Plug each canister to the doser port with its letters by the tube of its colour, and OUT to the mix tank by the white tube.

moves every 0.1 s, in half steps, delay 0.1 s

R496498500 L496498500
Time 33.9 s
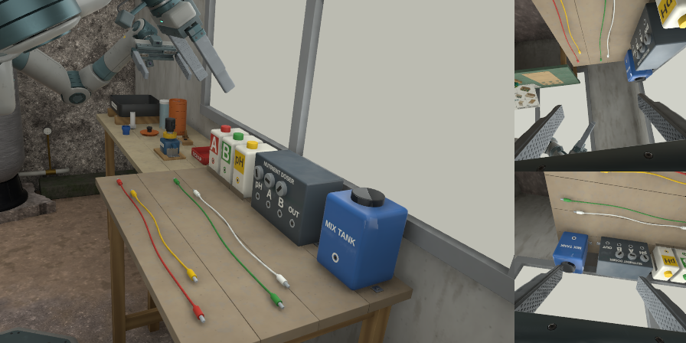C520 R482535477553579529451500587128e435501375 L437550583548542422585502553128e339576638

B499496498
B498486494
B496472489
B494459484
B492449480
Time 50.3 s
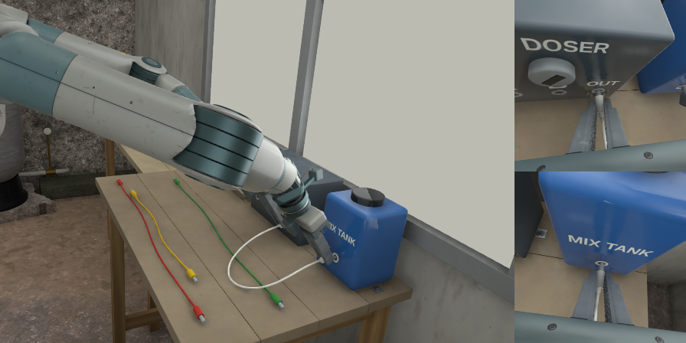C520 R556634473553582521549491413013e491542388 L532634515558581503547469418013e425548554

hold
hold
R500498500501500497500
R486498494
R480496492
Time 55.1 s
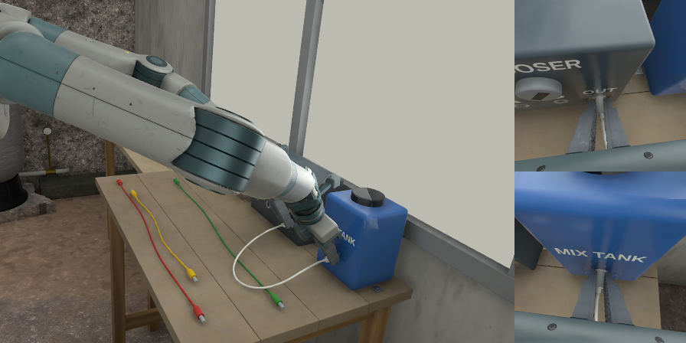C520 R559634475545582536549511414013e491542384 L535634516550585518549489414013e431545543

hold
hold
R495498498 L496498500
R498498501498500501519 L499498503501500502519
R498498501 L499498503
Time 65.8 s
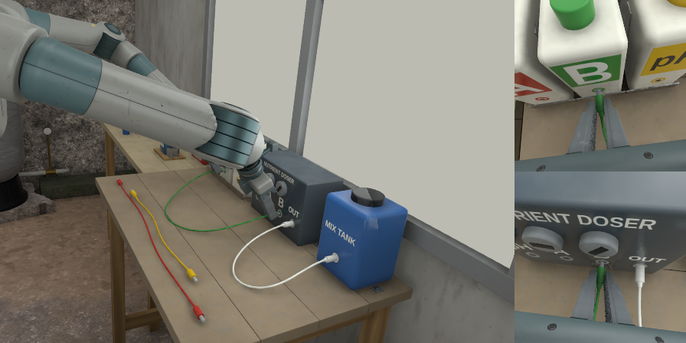C520 R524634529539585535549513414013e491548426 L477634611543585529549504413013e379530610

R540494515490502485500 L533494524490500485500
R543494518491502482500 L535494529489498483500
R545494517491502482500 L538494530491498482500
R545494517491500482500 L534494527492498484500
R540494513490500480500 L532494526493498483500
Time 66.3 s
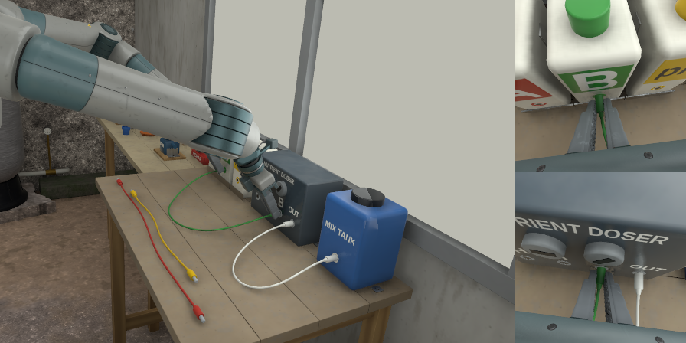C520 R526634531543586528549503413013e489547433 L479634613548585520548493413013e378531610

R535494511491500482500 L528494524492498484500
R515496503492502489500 L512496510493498490500
R497498495495502496500 L494498497496498497500e484492508
R492498493496500497500 L492498493
R494498492 L492498493500500500500
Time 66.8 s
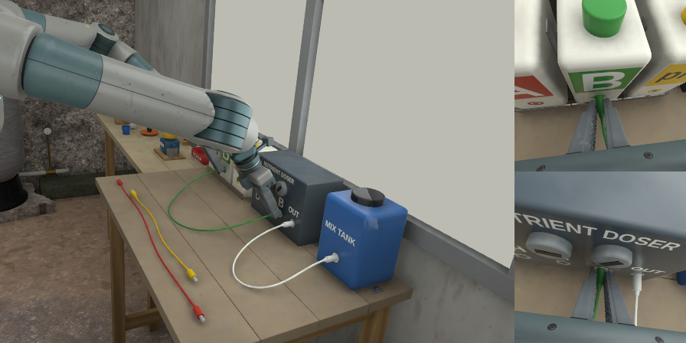C520 R527634531547586520549493413013e489546438 L480634613552585513548484414013e374531612

hold
R496498493500500500500
hold
R495498496 L495498496
R498498496 L499498498
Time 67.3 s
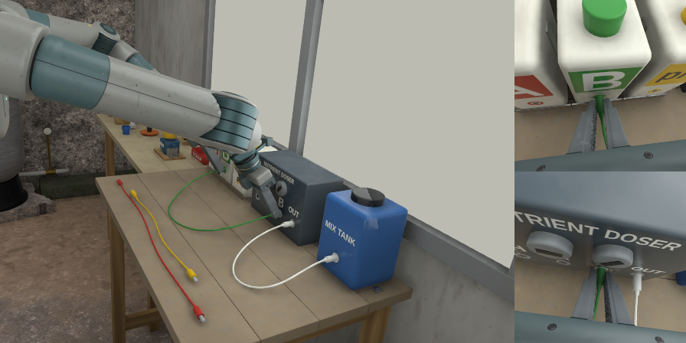C520 R527634531548585520549492413013e490546437 L480634613552584513548483414013e373530613

R502498499500500500519 L503498501500500500519
R504498500
hold
R502498499
R496496497500502500500 L498496496500498500500
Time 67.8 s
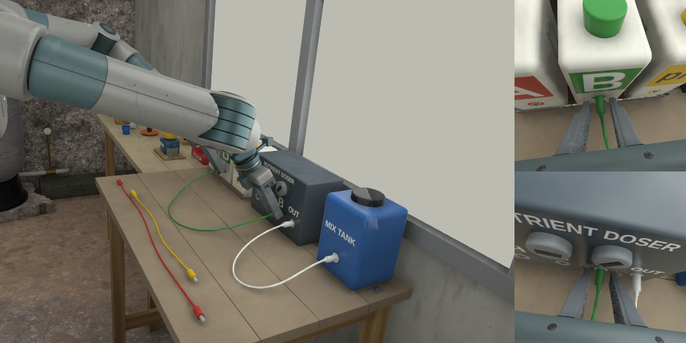C520 R527634531548585520549492413032e489546438 L480634613552584513548483414032e373530612

R486482491502510499500 L486484491501490502500
R471468484502522499500 L470470486501478502500
R457458473503532501500 L454458477500468504500
R445456463503540501500 L443456469500460504500
R441462452503544501500 L437462461500456504500
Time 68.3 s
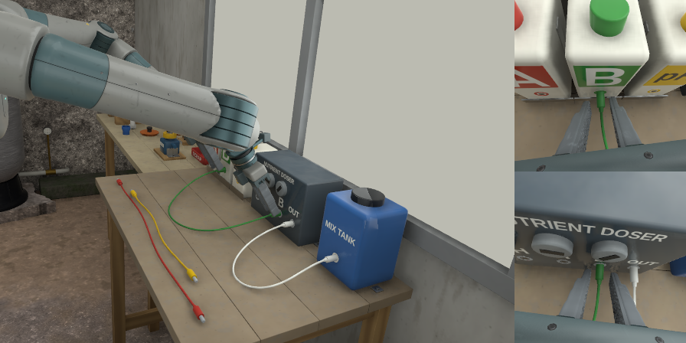C520 R523630529550585515540493409032e490545438 L476631611549585518557484420032e370529614

R441474443503546501503 L434472456500454504503
R443488435503546501500 L434486451499454507500
R444498432501546502500 L436494447499454507500
R446506431501546502500 L437504445499454507500e528514488
R446508431501546502500 L436506443501454506500e535516484
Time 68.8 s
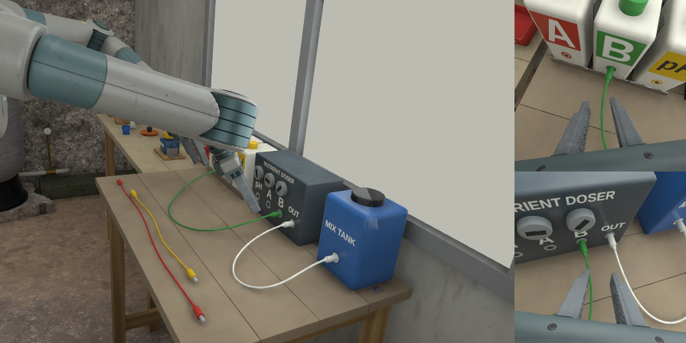C520 R510625517552585500507496400035e490545436 L462625602537587533582487444035e368529615

R445510429503546501500 L435508441501454506500e536518483
R445510429503546501500 L435510441501454506500
R448510430503546501500e495522491 L435510441499454507500
R448510430503544501503e502498495 L436510443499454507503
R448510430501544502500e506480499 L436510443499454507500
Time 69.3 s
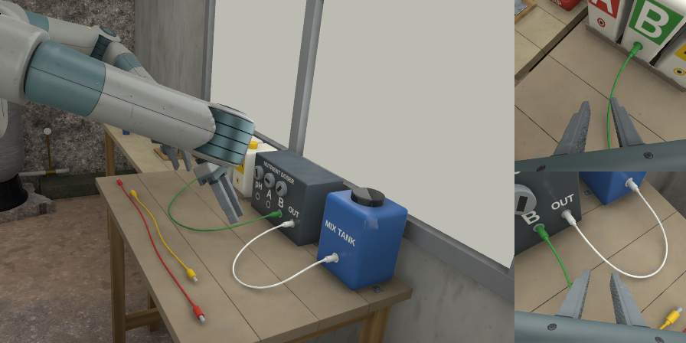C520 R497628501548586483469498405037e489551433 L446628589518588544597491479037e376535611

R446508431501546502500e510468502 L435510444500454504500
R446510431501546502500e509468504 L435508444500454504500
R446510431503546501500e510466502 L435510444499454507500
R447510428503546501500e509472495 L436508443499454507500
R447508428503546501500e508480489 L436510443499454507500
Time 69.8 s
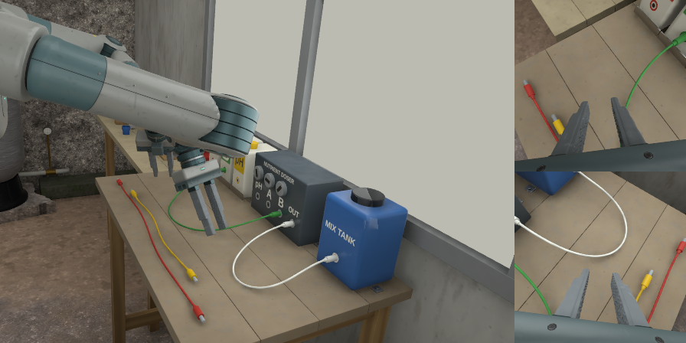C520 R487630488540587471442499419038e490546433 L434630579500589546599494510038e381540607

R446510431502546504500e506486486 L437508445501454506500e521528480
R448508435502546504500e504498478 L438508447501456506500e528512481
R454508443501540502500 L446508454500460504500e524502485
R463506451501534502500 L457506461500466504500e521496489
R477504469 L474502475499478503500e512496494
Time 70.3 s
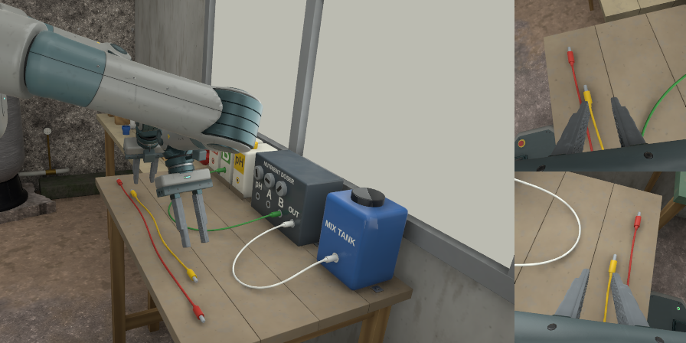C520 R474633473526588460416500445038e492544428 L419633566480588542589499546038e386545602

R488500486500510500500 Le508492498
hold
L497498499
hold
R499500498 L496502502500500500496
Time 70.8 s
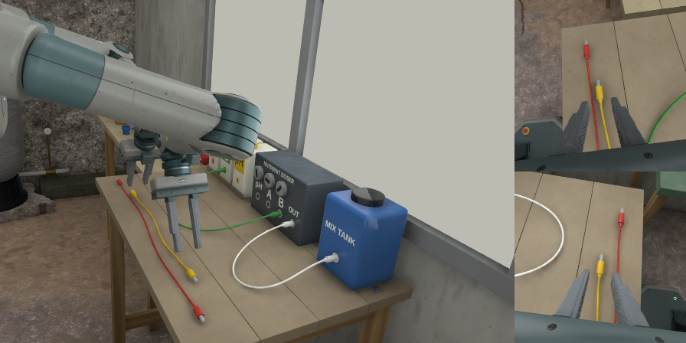C520 R472633470524588458413500451038e492545427 L417633564476588541586500552038e387544602

R500510496 L491516514500502500500
R502524490 L485534528500502500492
R504536487501498502500 L482548534498502501500
R507542483 L483552532
R509542482 L485544524500502500500
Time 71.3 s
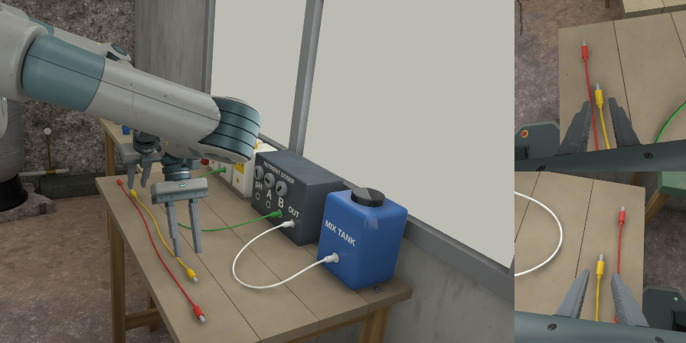C520 R473637469523588458413500451038e491547426 L415638568476588541586500551030e384546603

R508538480502498499500 L491532514
R507530483502498499500 L501516511
R507524487 L506508508
R504518491 L507508505
R503514492 L503512501
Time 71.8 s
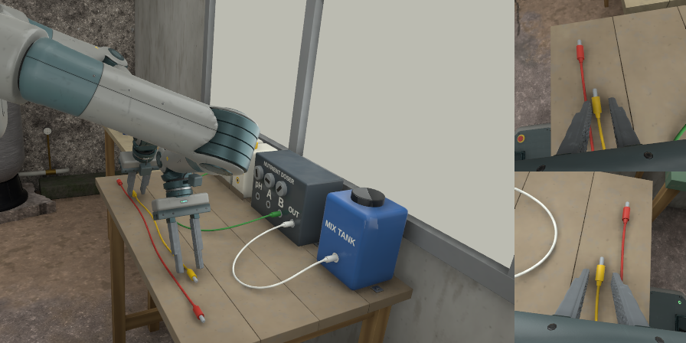C520 R475645465524588459414500450038e491551422 L414645572476588541587500550030e382549604

L499510498
hold
hold
R499502498500500500462 L497502499500500500470
hold
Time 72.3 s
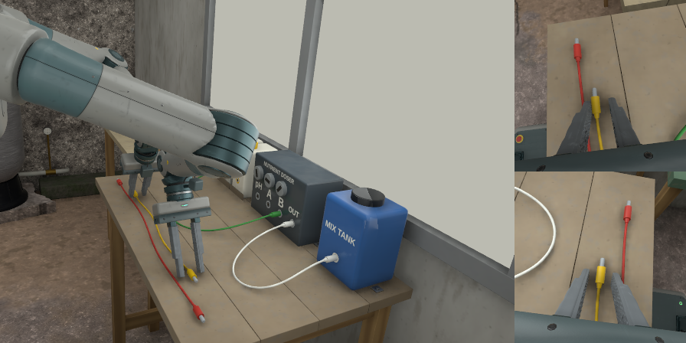C520 R475646465524588460414500449037e491551422 L415646573476588541587500550030e382549604

hold
L496502497
R496488502502494499500 L498492496497506499500
R496462509503484501500 L503474494498516496500
R496434522506474499500 L512450494497526495500
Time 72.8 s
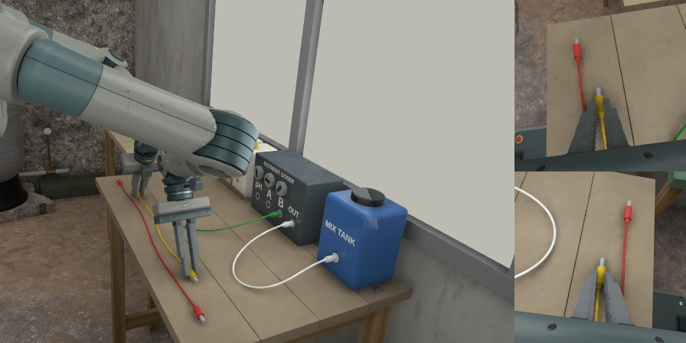C520 R475646465524588460414500449013e491551422 L415646572476588541587500550013e382549604

R496414536506464499500 L520430490499536494500
R500416552507458496500 L529426491499542494500
R506430571507456496500 L542430494498544492500
R514454587508456498500 L557442502498544492500
R518474599508456498500 L570458509498544492500
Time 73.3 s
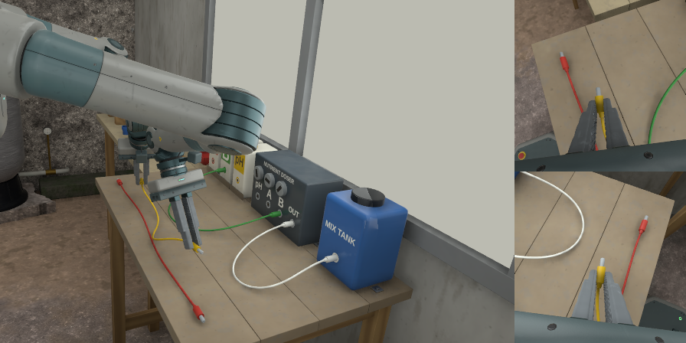C520 R475631474535590472430504428013e493541425 L420633571492590544597496525013e382540607

R522488603508456498500 L576474512498546492500
R522496603508456498500 L580488515498546492500
R522496603510456497500 L581494516498546492500e498476505
R522498603510456497500 L582496518498544492500e498476505
R522498603511456499500 L582496518497546490500e494480505
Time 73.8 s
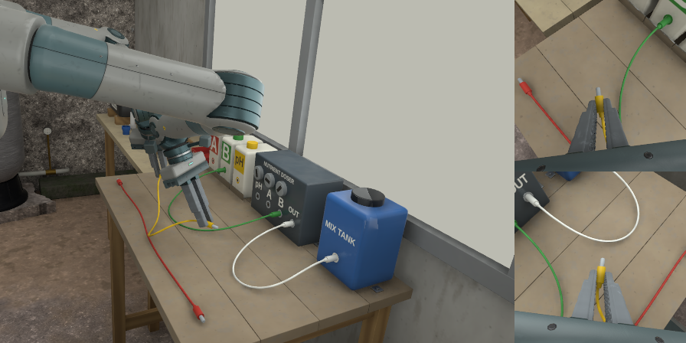C520 R481628499543590492461510408013e492535437 L438628574514590541599491487013e382532608

R524496602511454499500 L582496518497546490500e492482506
R524496602511454499500 L581496516497546490500e490484507
R522496603510454497500 L583496516499546489500e494486505
R524498602510456497500 L581496516497544490500
R521496602510456497500 L582498518497544490500
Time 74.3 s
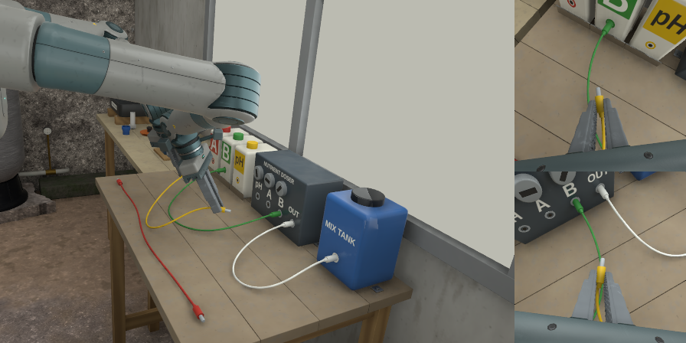C520 R486628519543590511491516402013e491533442 L455628577531590532589485458013e381528609

R525498600510456497500 L581502521498544492500
R528500601510456497500e490496528 L579508522500546491500
R535510597511456499500e489504526 L576516524499546489500
R544520588511456499500 L571524524497546490500
R549530572510458497500 L562528524498542492500
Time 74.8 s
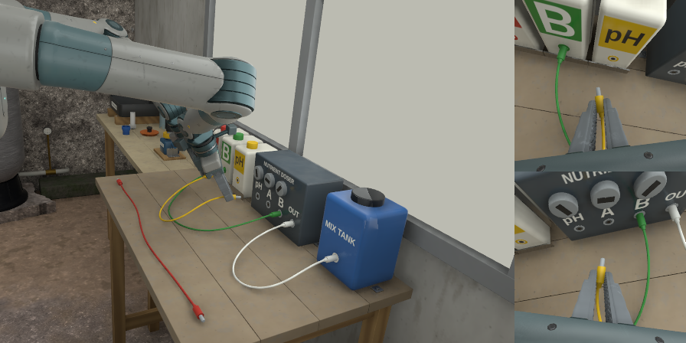C520 R493628542538588530524522405013e489532448 L473629582545588517569479430013e380527609

R549534551508462498500 L549528520498538492500
R538530530506474499500 L532518515499528494500
R522516511504486500500 L515510508
hold
hold
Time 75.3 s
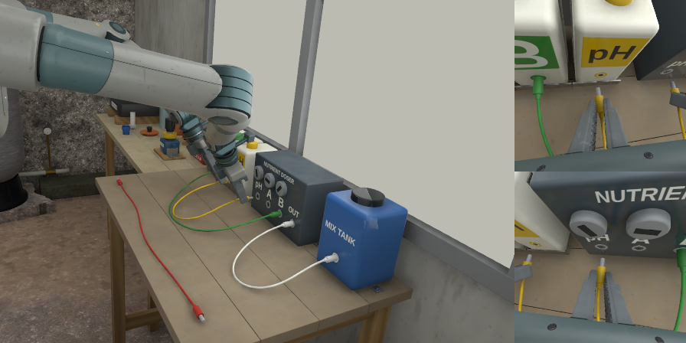C520 R502635554529585543547526416013e488536450 L484635587552586503547474416013e383528608

hold
hold
R505498506 L510496497500498500500
R511498512 L522492495
R516496517 L529492499500498500500
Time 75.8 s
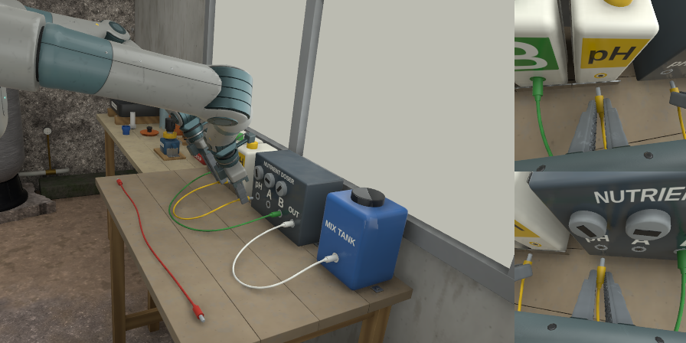C520 R503635554529585543547526416013e487536450 L484635587552585503548475416013e383528608

R518496513 L526494502500498500500
R519496510 L521496509
R519496510502500499500 L518496509
R521496509501500497500 L520496512502500499500
R527498508500500496500 L521496514501500497500
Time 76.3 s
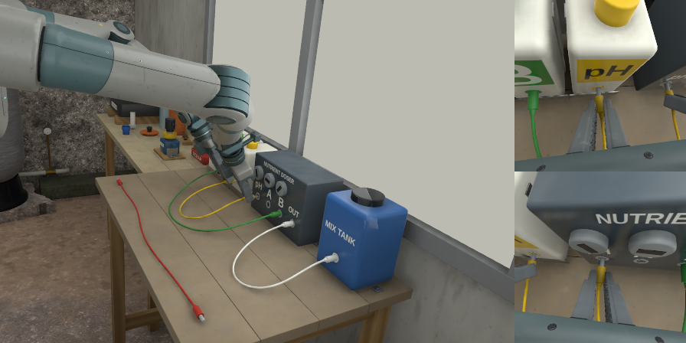C520 R507634558529585543547526416013e486536453 L490634588552586504549474416013e387528606

R532498510498500492500 L525496518498498492500e513504491
R541496514495502487500 L534496525494496488500e506510495
R540496513492504484500 L533496524493496486500
R544496515489504483500 L534496527490496485500
R547494516489502483500 L535496529492496484500
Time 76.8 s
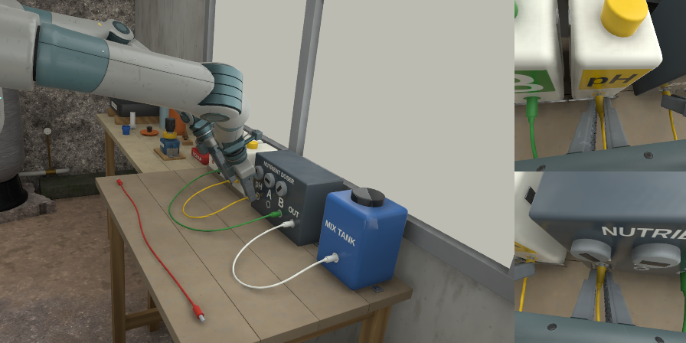C520 R509634559532586540549521415013e484536458 L492634589554584500548469418013e388528604

R547494516491502482500 L538494530490496485500e488526504
R540494513491502482500 L532496526490496485500e483532507
R537494510491502482500 L527494522491496487500e475530508
R517496502492500489500 L511496508491496491500
R496498493495500496500 L493498495495498498500
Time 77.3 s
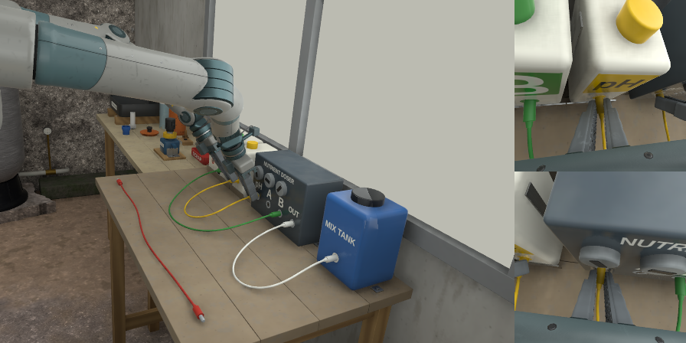C520 R510634559537588530549508413013e480536465 L493634590559580490545457421013e385532606

R494498492497500499500 L491498491
hold
R495498491
L495498494
hold
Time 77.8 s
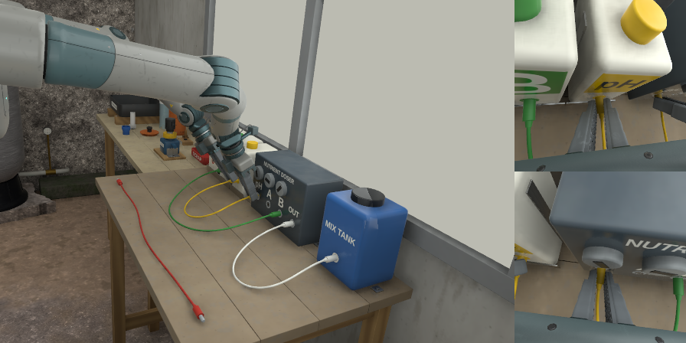C520 R510634559538588528549506413013e481534465 L493634590560579489545455423013e382532608

R496498493
R500498496 L498498496
R504500498500500500519 L502498499500500500519
hold
hold
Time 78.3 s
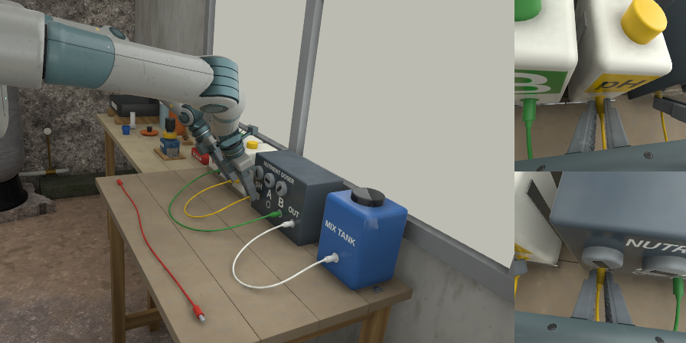C520 R510634559538588528549506413032e480534465 L493634590560579489545455423032e382532608

hold
R495494496500502500500 L495496496500498500500
R482472482500510500500 L478484493500490504500e488496506
R464450462499520498500 L460468492502480508500e466496518
R450440434499532498500 L437456492503468510500
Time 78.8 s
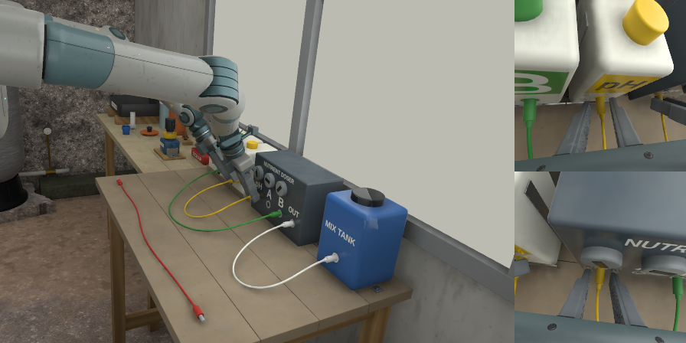C520 R510634559538588527548506412032e480533465 L492634590560579490546455424032e382532608

R447448408498540501500e522450473 L421456492504460512503
R455468388498546501500 L412464492505456513500
R469488376498546501503 L409476491505456513500
R475506371496546502500 L407490490506456515500
R479510369496546502500 L405500491504456516500
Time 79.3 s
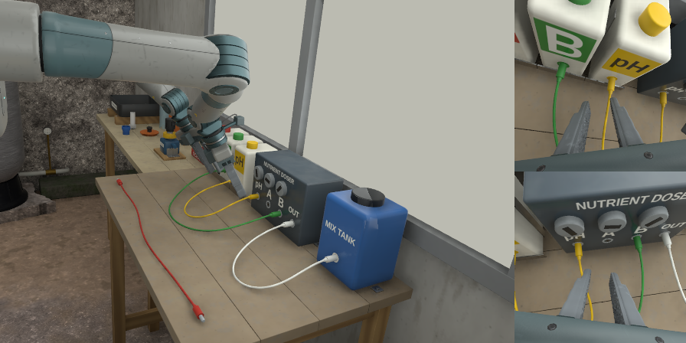C520 R499625540545588514521505402035e486523458 L476626589553584508570462439035e370531614

R477510370496546502500 L405504491504456516500
R476510368498548501500 L401508491503456514500e494508501
R476510368498548501500 L401510491503456514500
R476510368496548502500 L402508490506456515500
R478510367496546502500 L402508490504456516500
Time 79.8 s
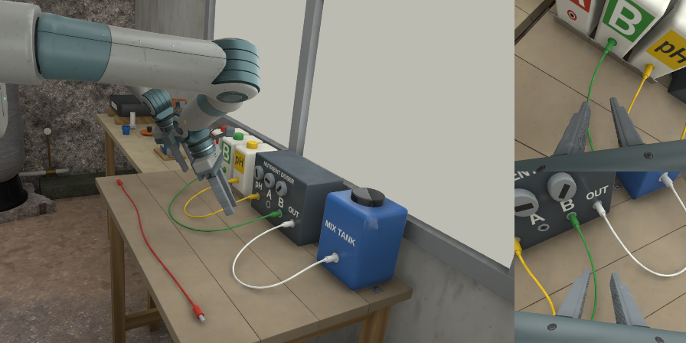C520 R494627513546589498487504401035e491524446 L455627588538589526590472465035e365533615

R478512367496546502503 L404508489504456516503
R476512368496546502500e515514438 L402510490504454516500
R477510370496546502500e512514437 L402510490504456516500
R476508372496546502500e512510433 L402510490504456516500
R478510372498546501500 L403508492504456516500
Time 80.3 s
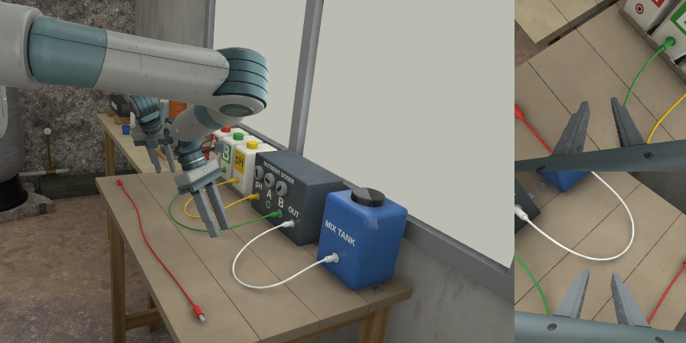C520 R489629484541589481453502412038e494527431 L433629587516591538599484497038e365536615

R475510371497546499500 L402508490504456516500
R477510370496546500500 L402508490506456515500
R476508372496546502500 L403508492506456515500
R477508374496544502500 L405508491504456516500e493514499
R477508383498540501500 L415506493503460514500
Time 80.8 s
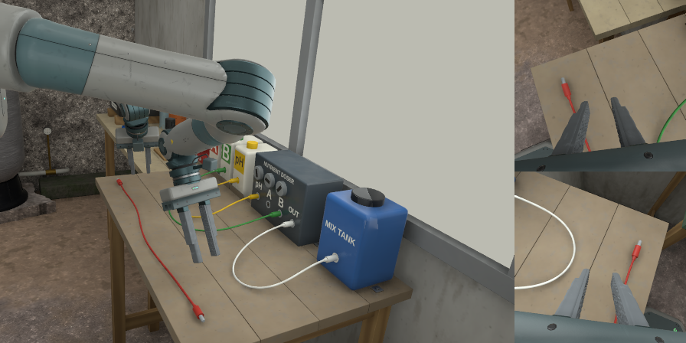C520 R484631456531589466426501433038e496530413 L412632585493590543595494530038e363541615

R481508399498534501500 L429504494504468512500
R488504434 L455502496502480508500
R492502468498510501500 L478500498
hold
hold
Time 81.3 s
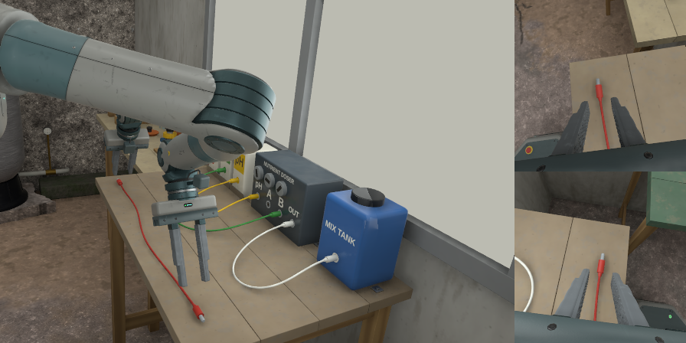C520 R480633437523589460413500451038e495532397 L399633584477588541587500549038e360542615

R500498500
hold
hold
R503520489 L489520510
R509542482501500497500 L481542524502502499500
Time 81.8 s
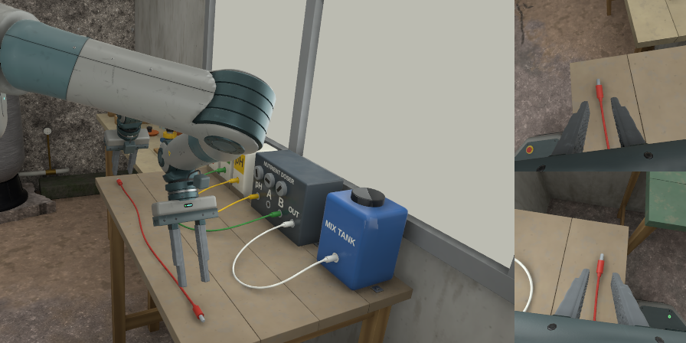C520 R480633437522589459413499451038e495532397 L399633585476588541587500549038e361542615

R511560474 L475560534
R513558473e494528492 L478562532
R510548477 L482550525500502500500
R510532484 L487536518
R503518489 L493518508
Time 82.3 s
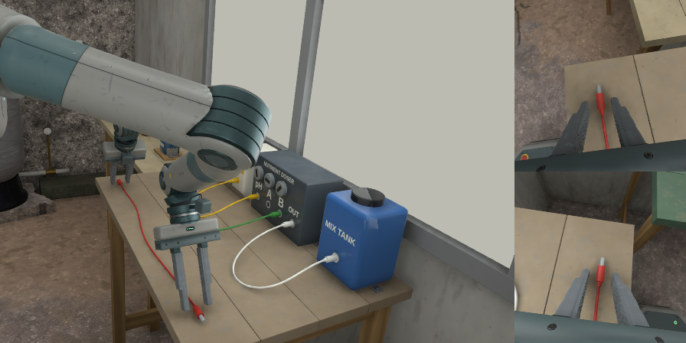C520 R483645432523588459413500451038e494537395 L395645591477588542587500549038e356547615

hold
hold
R499500498500502500462 L499502498500500500462
hold
hold
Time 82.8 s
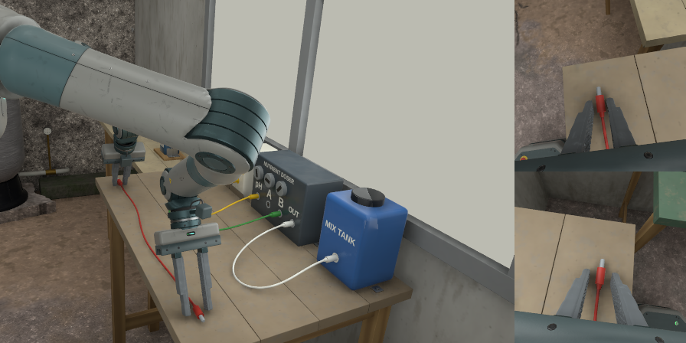C520 R483646431523588459412500452013e493538394 L394646592477588542588500548013e355547615

hold
R501494502500498500500 L500498500499502498500
R498468510502490499500 L504480498500510500500
R496438522504478498500 L509458495500520500500
R495412543505468497500 L515434494501532502500
